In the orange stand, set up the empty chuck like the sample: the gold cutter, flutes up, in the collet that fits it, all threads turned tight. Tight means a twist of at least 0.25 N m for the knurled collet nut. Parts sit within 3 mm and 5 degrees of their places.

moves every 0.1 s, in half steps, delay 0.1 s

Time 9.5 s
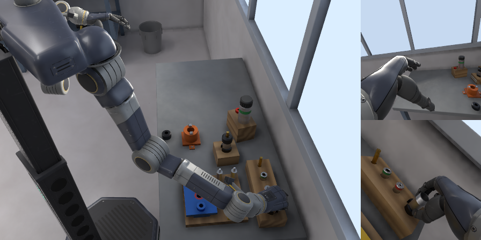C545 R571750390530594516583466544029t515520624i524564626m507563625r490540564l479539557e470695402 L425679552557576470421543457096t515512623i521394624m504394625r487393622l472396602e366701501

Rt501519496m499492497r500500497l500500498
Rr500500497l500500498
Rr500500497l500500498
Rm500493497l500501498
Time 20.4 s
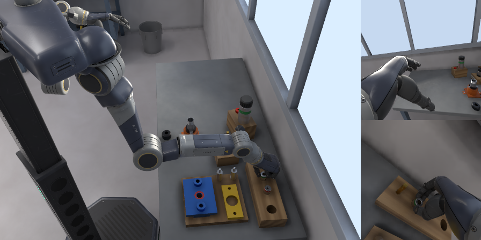C545 R569752423501600500599499513017t515528624i523561625m506561625r490540561l479539555e466697406 L425679552557576470421543457096t515512623i521394624m504394625r487393622l472396602e366701500

R463450512501494493500t500511497r500501497l500501498
R436448524502492483500t500512497l500501498
R412448535503492473500t500514496i499493498m500494497r500501498
R400452547505490468500m500493497r500501498l500501499
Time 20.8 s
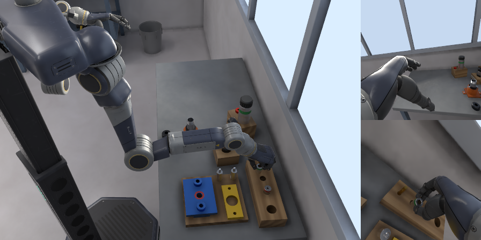C545 R562741426507600500598493517017t515529624i523561625m506561625r490541558l479540553e456700408 L425679552557576470421543457096t515512623i521394624m504394625r487393622l472396602e366701500

R398456555507490467500l500501499
R401462560507490476500t500514496r499501499
R405468564507490487500r499502499l500501499e395472549
R411474570506488499500e413470537
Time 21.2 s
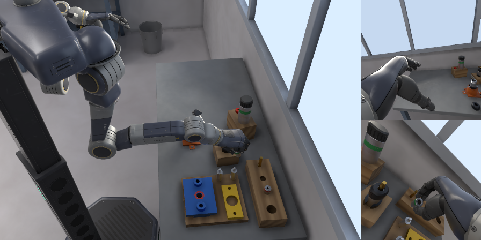C545 R541731438529595506593470523017t515529624i523561625m506561625r490542556l478541551e426700421 L425679552557576470421543457096t515512623i521394624m504394625r487393622l472396602e366701501

R414478575506488506500e428470527
R417484581504488511500e443472518
R421488585500488516500e461478517
R428492593493490524500e487490518
